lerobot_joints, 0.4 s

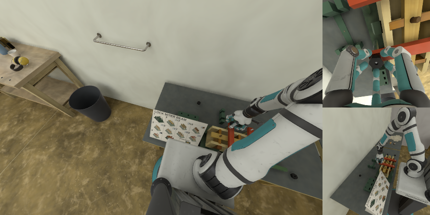R joints 29 27 122 1 32 -141, 442 -208 208, -1 1 -100, -36 93 1, 46, tips 0 -31 146, 29 -10 146, 18 25 146, -18 25 146, -30 -10 146. Torso joints 820. Base. Camera 6 205 950, 48 14 -86, 29 -96 0
{"j1.pos": 28.8, "j2.pos": 26.7, "j3.pos": 121.9, "j4.pos": 0.7, "j5.pos": 32.1, "j6.pos": -140.6, "grip.pos": 29, "thumb_x.pos": 0.0, "thumb_y.pos": -30.9, "thumb_z.pos": 146.3, "index_x.pos": 28.5, "index_y.pos": -9.7, "index_z.pos": 146.2, "middle_x.pos": 18.4, "middle_y.pos": 25.0, "middle_z.pos": 145.9, "ring_x.pos": -17.9, "ring_y.pos": 24.8, "ring_z.pos": 146.1, "little_x.pos": -29.5, "little_y.pos": -9.9, "little_z.pos": 146.3, "t1.pos": 819.7, "forward.pos": 0.0, "left.pos": 0.0, "turn_left.pos": 0.0}

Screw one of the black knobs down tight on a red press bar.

{"j1.pos": 28.7, "j2.pos": 26.7, "j3.pos": 122.0, "j4.pos": 0.2, "j5.pos": 31.9, "j6.pos": -166.2, "grip.pos": 12, "thumb_x.pos": 0.0, "thumb_y.pos": -19.4, "thumb_z.pos": 144.4, "index_x.pos": 17.4, "index_y.pos": -5.6, "index_z.pos": 143.9, "middle_x.pos": 10.9, "middle_y.pos": 15.1, "middle_z.pos": 143.5, "ring_x.pos": -10.8, "ring_y.pos": 14.8, "ring_z.pos": 143.7, "little_x.pos": -17.5, "little_y.pos": -5.3, "little_z.pos": 144.0, "t1.pos": 819.7, "forward.pos": 0.0, "left.pos": 0.0, "turn_left.pos": 0.0}
